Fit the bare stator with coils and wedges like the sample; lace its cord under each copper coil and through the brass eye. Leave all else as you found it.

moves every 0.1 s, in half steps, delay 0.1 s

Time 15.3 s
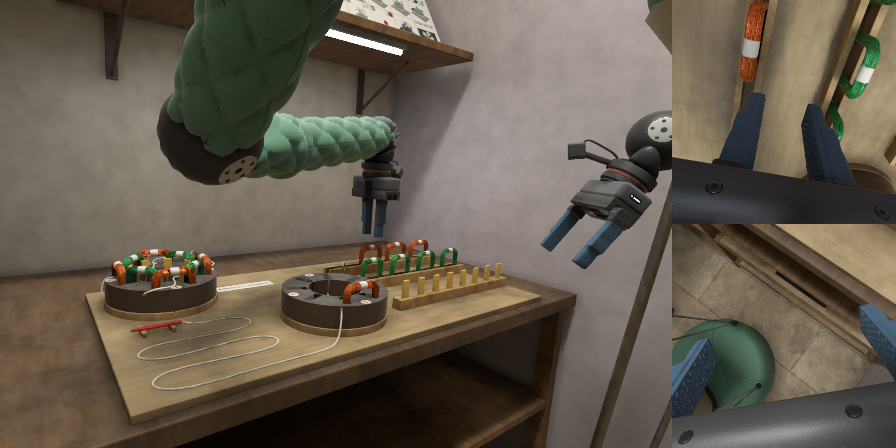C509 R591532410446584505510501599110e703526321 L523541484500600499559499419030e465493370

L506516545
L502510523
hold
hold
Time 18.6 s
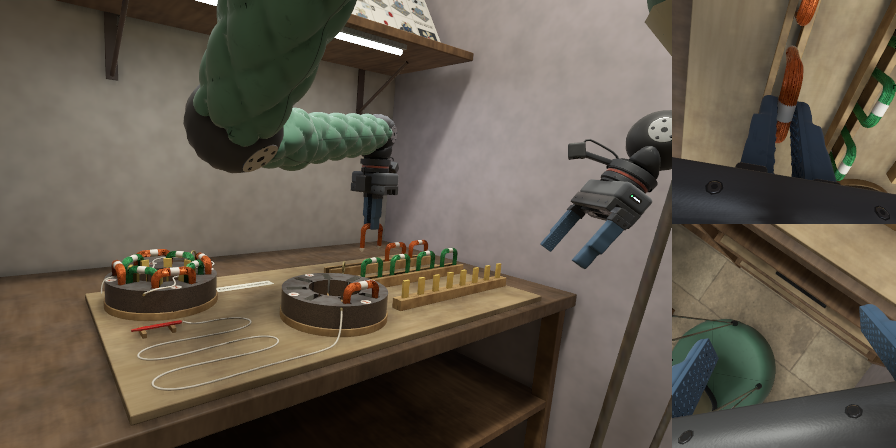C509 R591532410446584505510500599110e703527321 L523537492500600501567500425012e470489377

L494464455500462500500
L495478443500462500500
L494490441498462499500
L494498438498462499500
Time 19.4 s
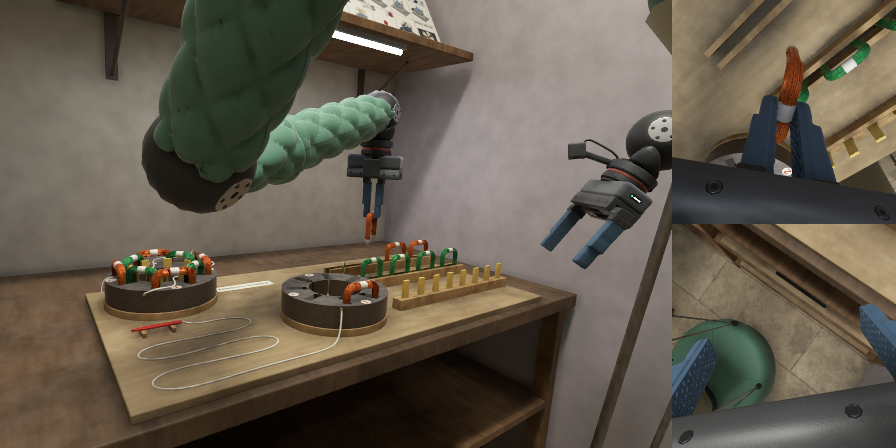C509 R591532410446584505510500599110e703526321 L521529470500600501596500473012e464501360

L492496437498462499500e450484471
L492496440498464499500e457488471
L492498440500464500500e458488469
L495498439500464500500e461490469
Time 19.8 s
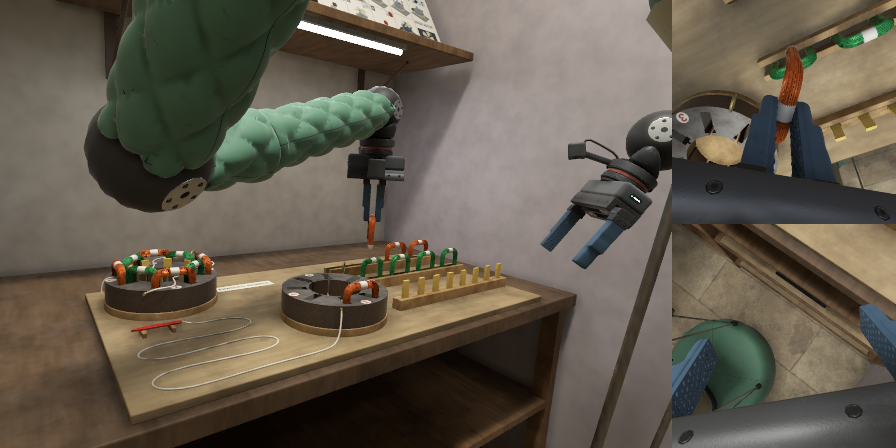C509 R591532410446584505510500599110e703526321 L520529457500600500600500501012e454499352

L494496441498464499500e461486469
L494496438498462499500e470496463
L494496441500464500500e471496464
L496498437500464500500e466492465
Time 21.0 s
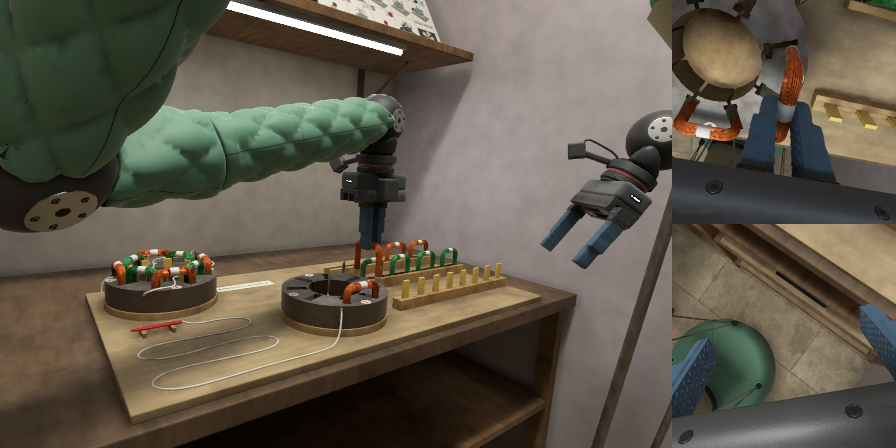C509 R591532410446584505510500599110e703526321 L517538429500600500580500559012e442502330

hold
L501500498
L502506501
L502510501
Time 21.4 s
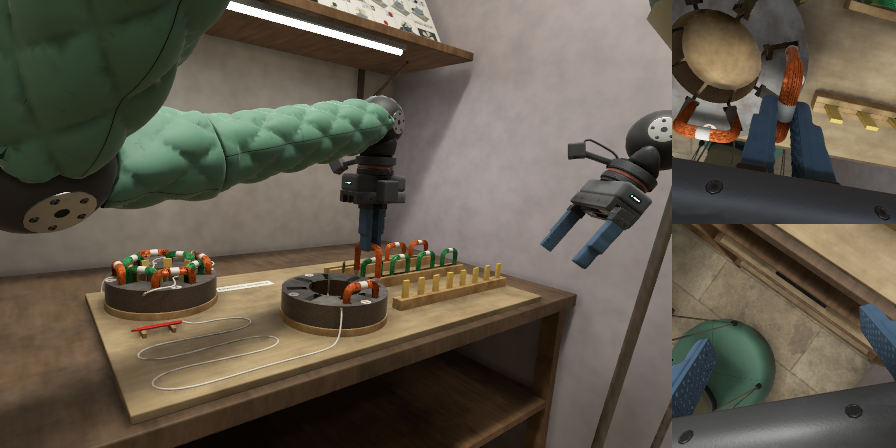C509 R591532410446584505510500599110e703526321 L517538429500600500581500559012e442502330

L501512498
L499516497
L499520497
L499522497
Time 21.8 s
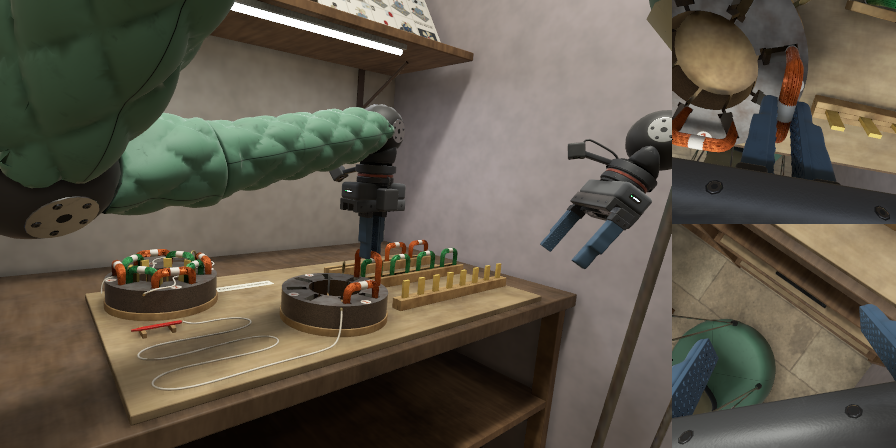C509 R591532410446584505510500599110e703526321 L518542430500600500581500559012e443503330

L499520497
L499520497
L501520498
L501512498
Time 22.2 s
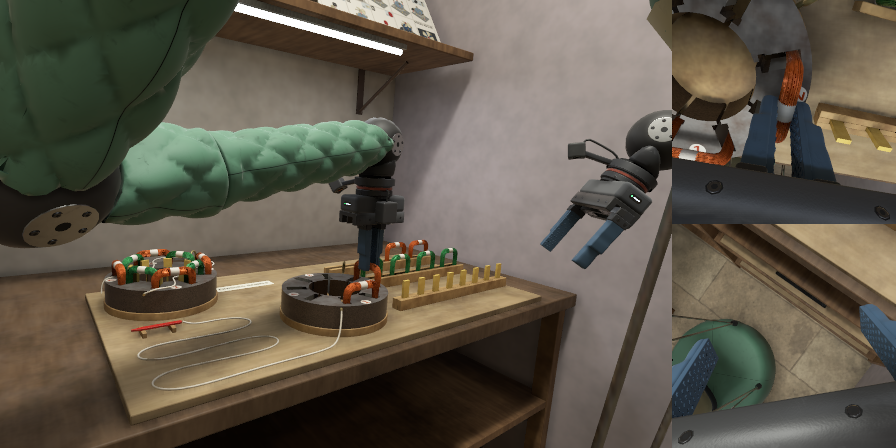C509 R591532410446584505510500599110e703526321 L518547430500600500581500559012e444504328

L499502497500500500510
L498498499500500500509
hold
hold
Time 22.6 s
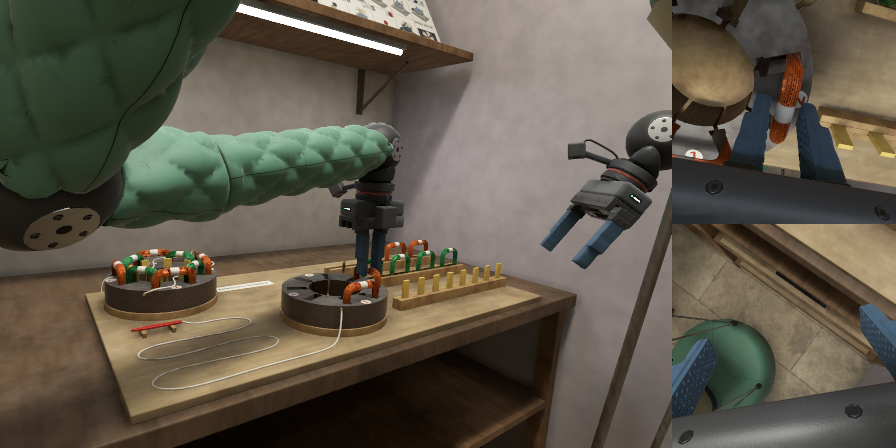C509 R591532410446584505510500599110e703526321 L518549430500600500581500559021e444505328

hold
hold
L501472498500504500509
L502450504500510500500
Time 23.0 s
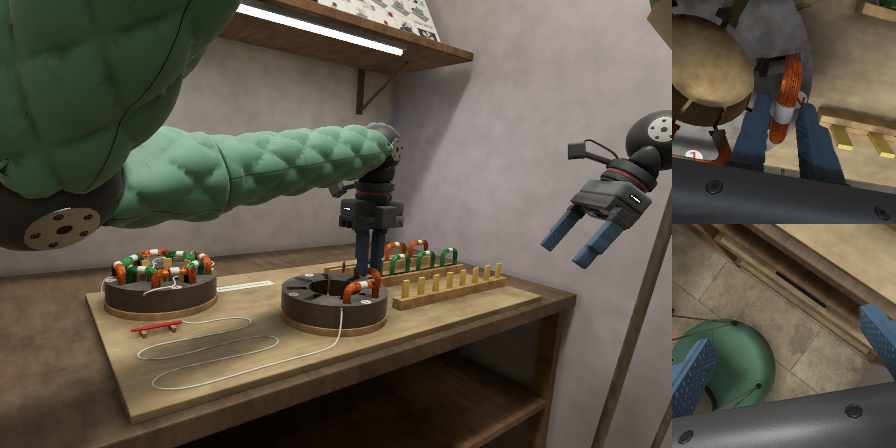C509 R591532410446584505510500599110e703526321 L518548430500600500581500559021e444505328

L508454524502522501500e495474543
L516472544500532500500e503474560
L520484559500536500500
L521494562500536500500
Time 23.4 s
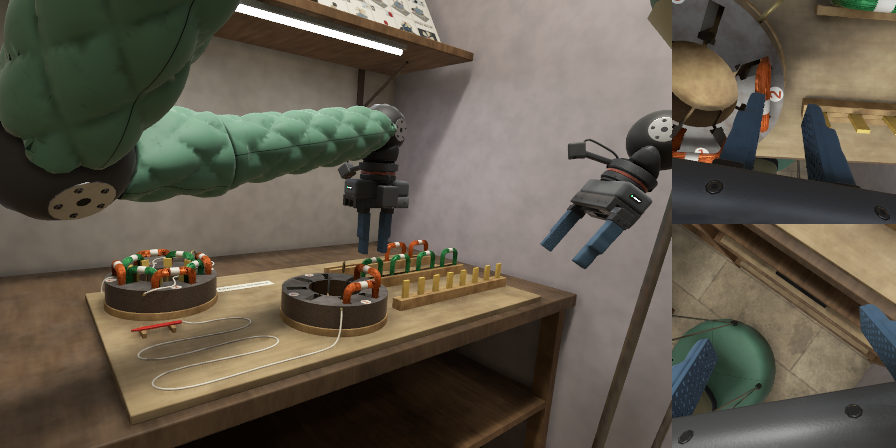C509 R591532410446584505510500599110e703526321 L520540437500600500590500543030e443500336

L521496565500538500500
L522498563500538500500
L519496561501538498500
L517496560501538498500
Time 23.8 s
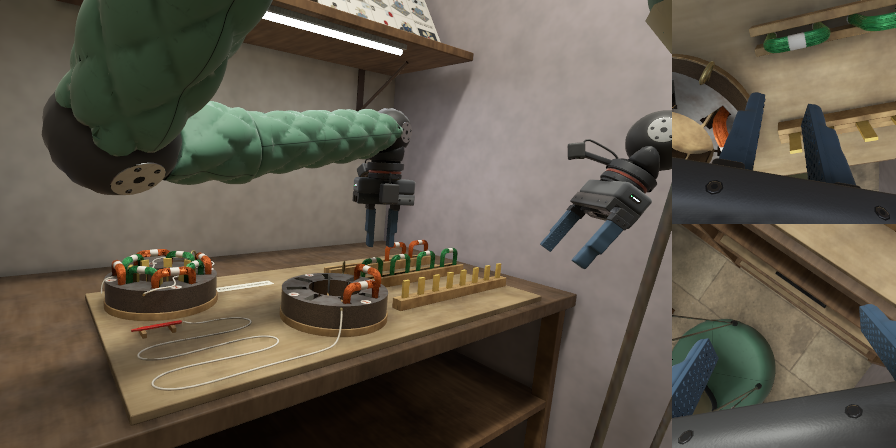C509 R591532410446584505510500599110e703527321 L524540452500600499599500516030e448495350

L519496561503536499500
L520496564502538501500
L521496562502538501500
L521496562500536500500
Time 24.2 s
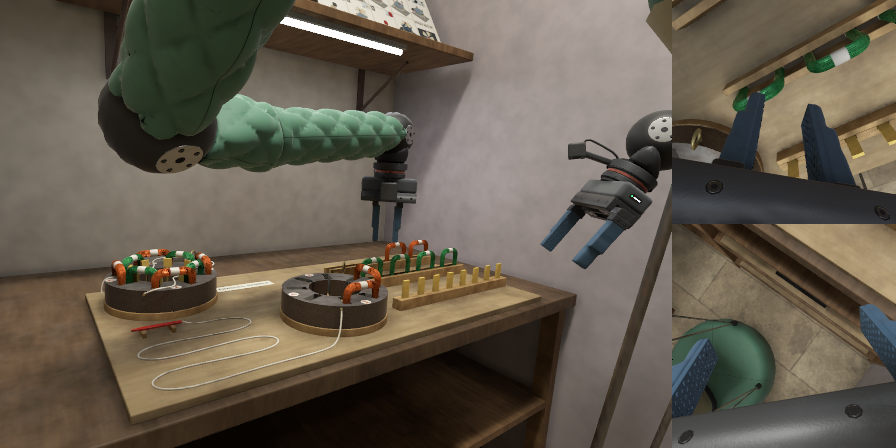C509 R591532410446584505510500599110e703526321 L529540466500600500599500486030e453490362

L517498560500536500500
L518496563503538499500
L520496559503536499500e537466556
L519494561500536500500
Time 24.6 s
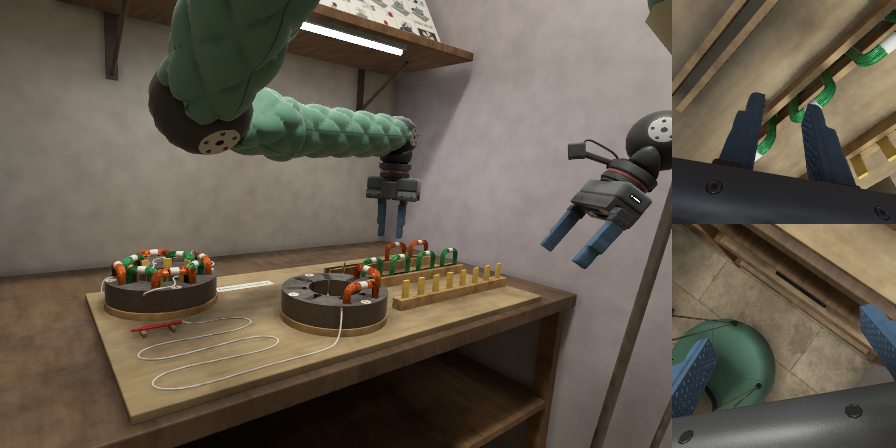C509 R591532410446584505510500599110e703526321 L533540480500600500592500460030e461484374

L520494564500538500500
L521498562501538498500
L521500562503538499500
L519504558502536501500
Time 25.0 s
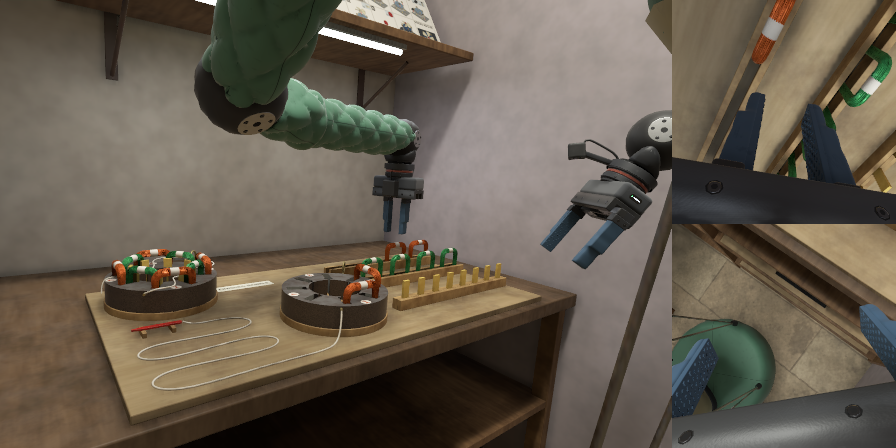C509 R591532410446584505510501599110e703526321 L537540494500600500576499436030e469477386

L517510550502532501500
L510512538502526501500
L505508521501516498500
hold
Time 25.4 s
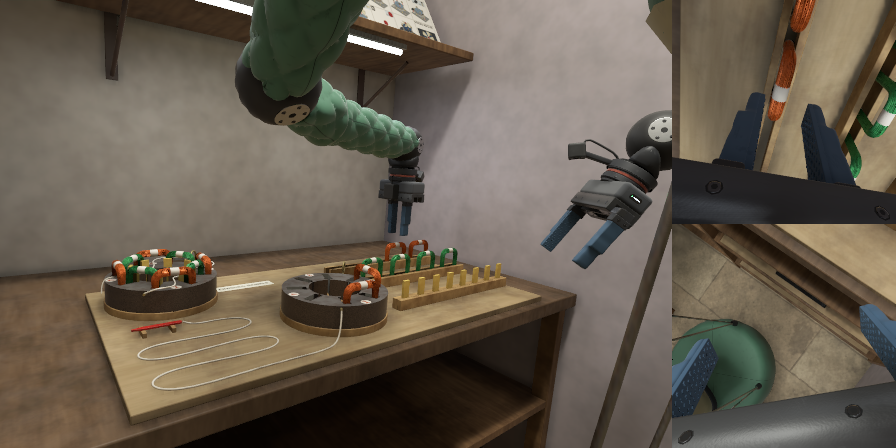C509 R591532410446584505510501599110e703526321 L541543505500600500560500420030e480473394

hold
hold
hold
hold
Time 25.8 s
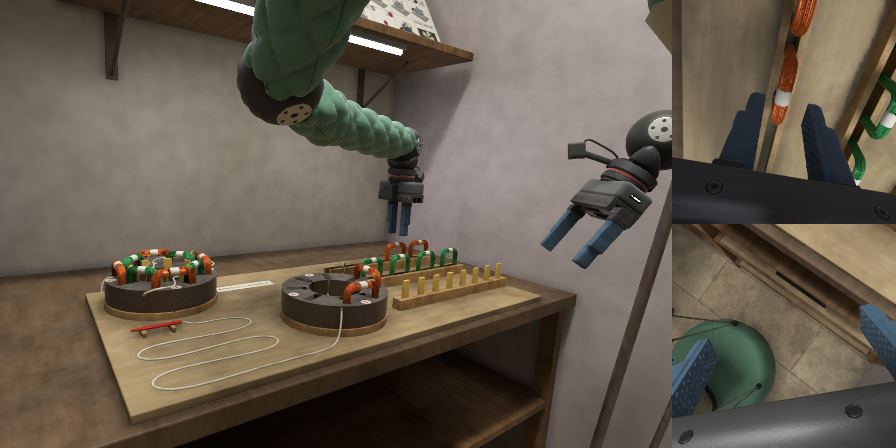C509 R591532410446584505510500599110e703526321 L541543505501600500559500419030e480473394

L496514495
L491532492
L492536490
L496526495
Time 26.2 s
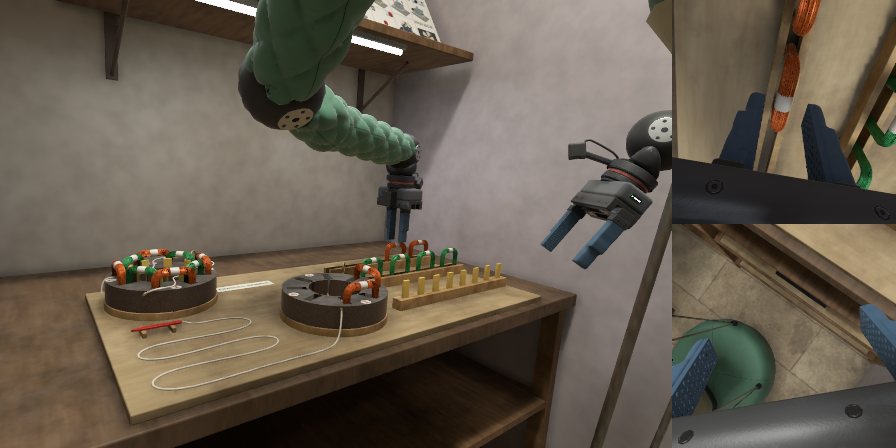C509 R591532410446584505510501599110e703526321 L540548505501600500559500419030e481475394

L498514496
hold
L499498497
L499498497502500501470
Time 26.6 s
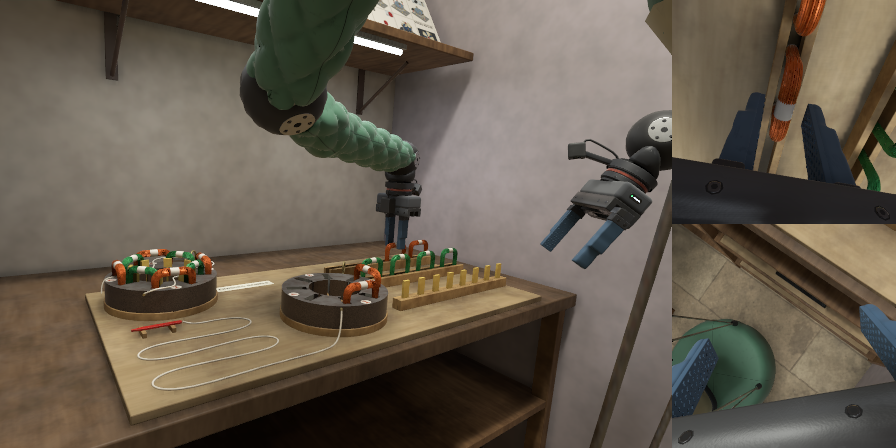C509 R591532410446584505510500599110e703526321 L540552504501600500559500419030e482476393

hold
hold
hold
hold
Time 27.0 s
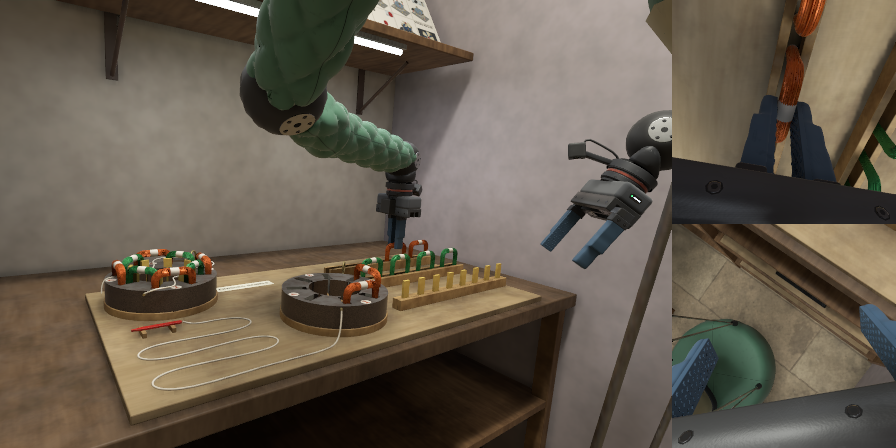C509 R591532410446584505510500599110e703526321 L540552504500600500559500419012e482476393

hold
L499474497
L499450497
L499428497e490468515
L497418491
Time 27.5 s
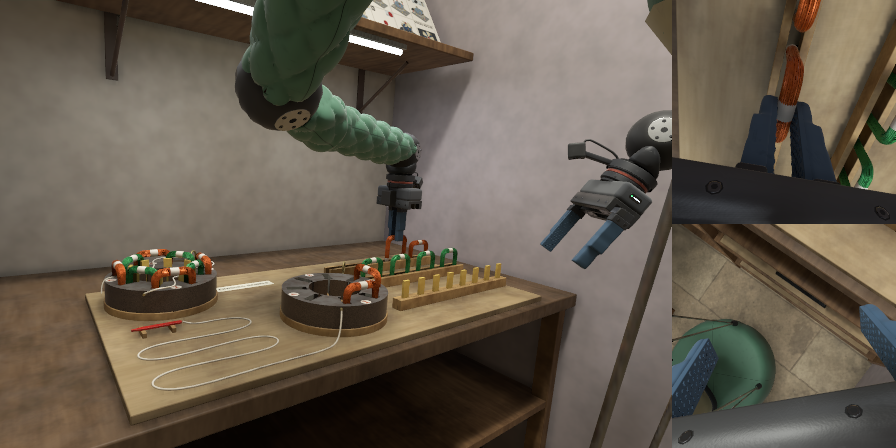C509 R591532410446584505510501599110e703526321 L540545504500600501559501420012e480475393

L483418474
L467430452
L451458429
L439484411
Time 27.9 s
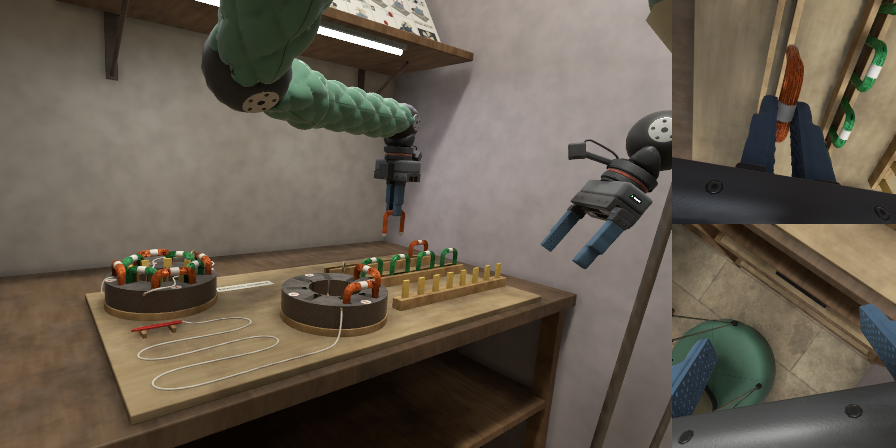C509 R591532410446584505510501600110e703526321 L535529497500600501559501419012e470470391

L437498404
L437498404e424508434
L437500404e425504433
L437500404
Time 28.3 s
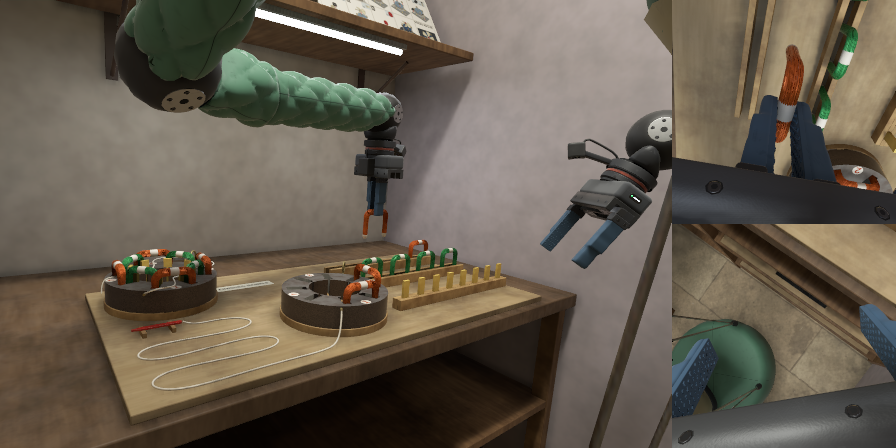C509 R591532410446584505510500599110e703526321 L522529477500600501559501419012e451472376

L438500405
L435498406
L434500405
L435498406
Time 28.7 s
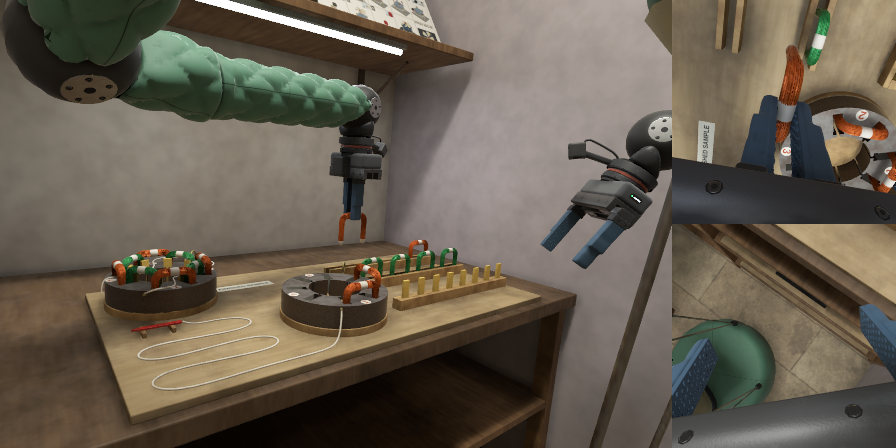C509 R591532410446584505510500599110e704526321 L508529457500600501559501419012e435473358

L437500407
L441502412e448486419
L453514430e463488437
L469528450
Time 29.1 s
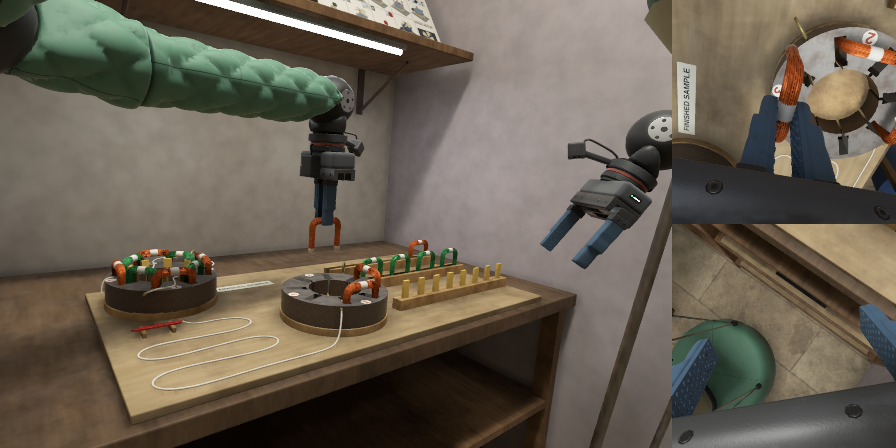C509 R590532410446584505510500599110e704526321 L495530438500600501559501419012e421471338

L486534474
L496532492
L501520498
L503506499
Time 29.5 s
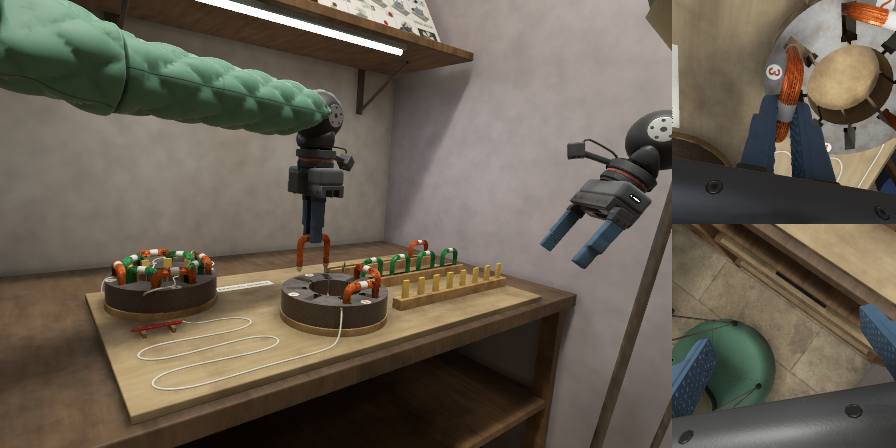C509 R590532410446584505510500599110e703526321 L492537433500600500559500419012e419472331

hold
hold
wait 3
L503496499
hold
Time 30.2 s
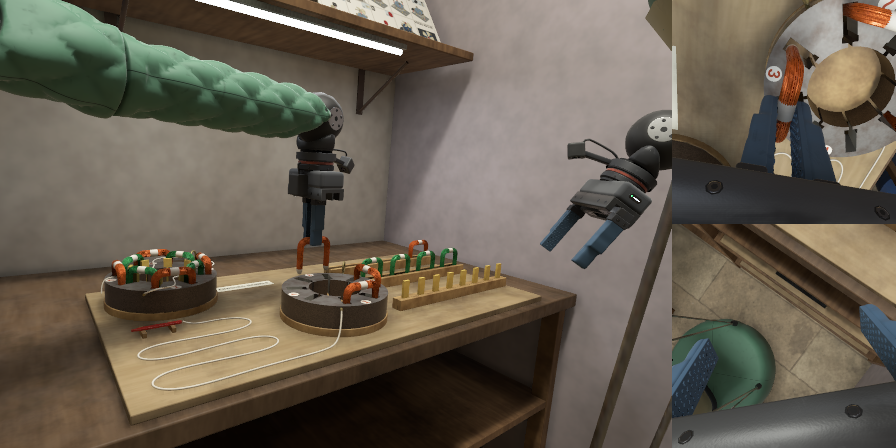C509 R590532410446584505510500600110e703526321 L492538433500600501559500419012e419472330

hold
hold
L502502497
L501508496
L499512497
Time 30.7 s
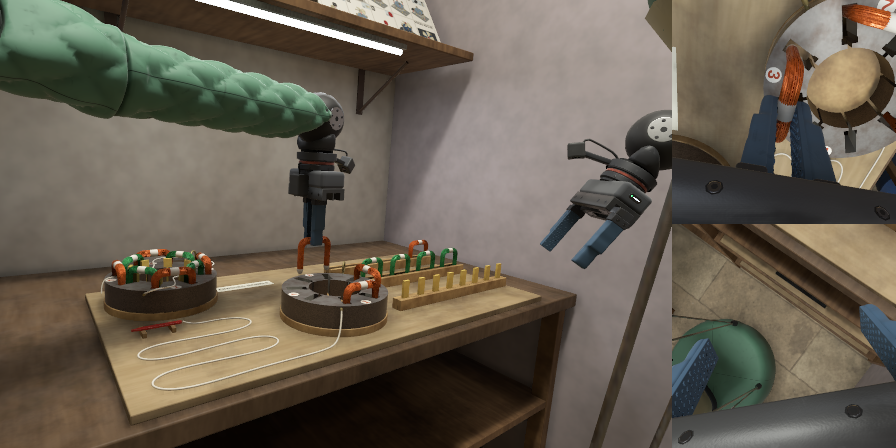C509 R590532410446584505510500599110e703526321 L492537433500600501559500419012e419473331

L501514498
L501518498
L501520498
L501522498
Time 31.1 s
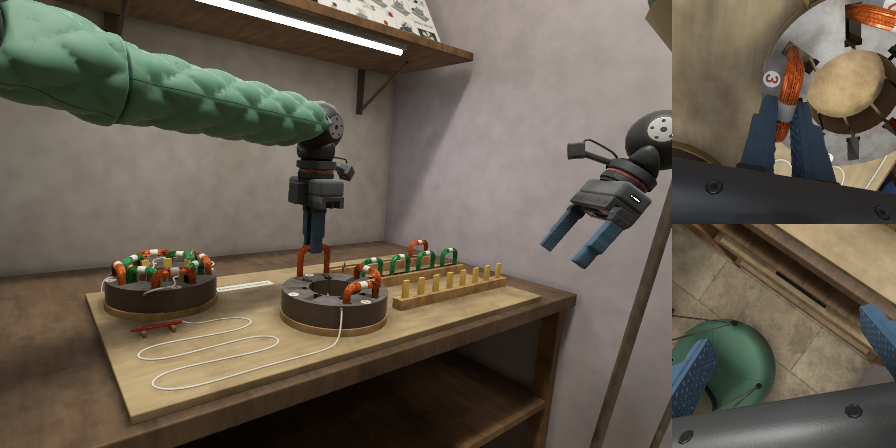C509 R590532410446584505510500599110e703526321 L492542433500600500559500419012e420474330

L501520498
L501520498
L501518498
L503512499
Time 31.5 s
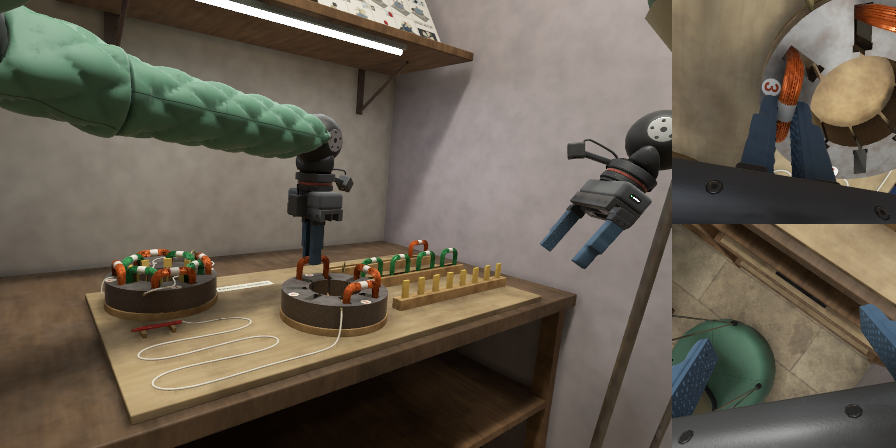C509 R590532410446584505510500599110e703526321 L492547433500600500559500419012e421476330

L503504499500500500510
L501498498500500500509
L501498498
hold
